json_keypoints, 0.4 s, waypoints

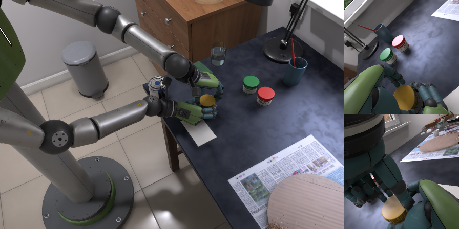R 676 153 29, 54 69 -48, 80 -60 3, 49, tips 19 11 125, 24 75 126, 6 75 125, -10 43 56, -21 42 51. L 677 152 60, 0 -1 -100, -88 -47 1, 57, tips 19 -9 125, 23 -80 125, 6 -82 126, -10 -43 56, -22 -42 51. Camera 681 -486 823, -13 59 -80, 99 12 -7
{"right": {"points": [611.4, 70.2, 86.6, 648.3, 173.9, 27.6, 703.6, 132.5, 29.9], "thumb": [18.6, 10.8, 124.7], "index": [24.0, 74.6, 125.7], "middle": [6.0, 75.2, 125.3], "ring": [-10.4, 43.3, 55.6], "little": [-21.5, 41.7, 50.8]}, "left": {"points": [677.7, 153.2, 180.1, 643.2, 134.5, 60.4, 711.0, 170.4, 59.9], "thumb": [19.0, -9.3, 124.6], "index": [23.3, -80.1, 125.5], "middle": [5.6, -82.1, 125.6], "ring": [-10.0, -43.2, 55.9], "little": [-21.9, -42.1, 50.6]}}

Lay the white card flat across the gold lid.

{"right": {"points": [584.8, 33.0, 107.9, 613.6, 143.5, 49.8, 685.3, 89.4, 51.9], "thumb": [16.0, 3.8, 124.7], "index": [24.0, 88.9, 125.7], "middle": [6.0, 88.6, 125.3], "ring": [-10.3, 41.0, 62.1], "little": [-21.0, 40.1, 55.4]}, "left": {"points": [677.9, 152.6, 180.5, 639.1, 131.2, 60.8, 715.5, 172.6, 60.1], "thumb": [15.9, -4.9, 124.6], "index": [23.3, -87.8, 125.5], "middle": [5.7, -87.8, 125.6], "ring": [-10.0, -41.1, 62.2], "little": [-21.3, -39.3, 56.7]}}
